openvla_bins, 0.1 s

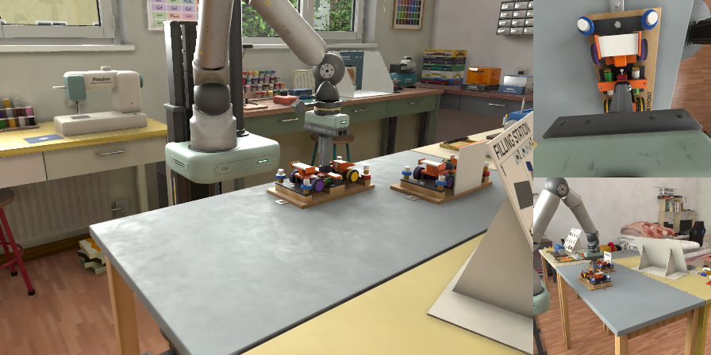R 148 -43 1067, 0 95 31, -60 -24 76, 0. Camera 373, 0 -95 -31

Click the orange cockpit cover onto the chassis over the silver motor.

128 121 126 128 128 128 0
